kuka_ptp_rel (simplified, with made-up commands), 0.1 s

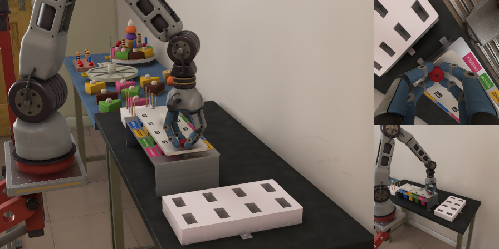R joints 28 12 128 0 40 -168, 635 -190 140, 0 -1 -100, -77 64 0, 11, tips 19 -12 146, 18 14 146, -18 12 147, -18 -13 147. Torso joints 413. Camera 222 -1509 698, 28 89 -35, 95 -31 -1

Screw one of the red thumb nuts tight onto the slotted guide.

GRIP(4.9)
SET_thumb({thumb_x 0.0, thumb_y 4.5, thumb_z -2.0})
SET_index({index_x 0.0, index_y -7.2, index_z -2.0})
SET_middle({middle_x 0.0, middle_y -7.1, middle_z -1.9})
SET_ring({ring_x 0.0, ring_y 7.3, ring_z -2.0})
